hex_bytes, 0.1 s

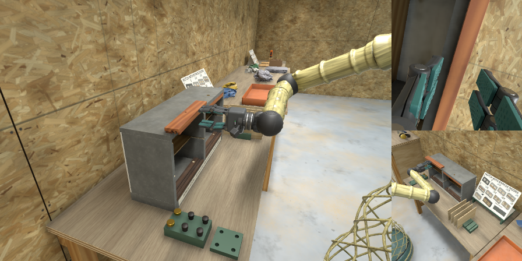R 30 296 768, -94 1 33, 0 -100 0, 46. Base. Camera 632, -1 42 91, 100 1 0

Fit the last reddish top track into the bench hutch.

8027FE8777F68007F6977801800803
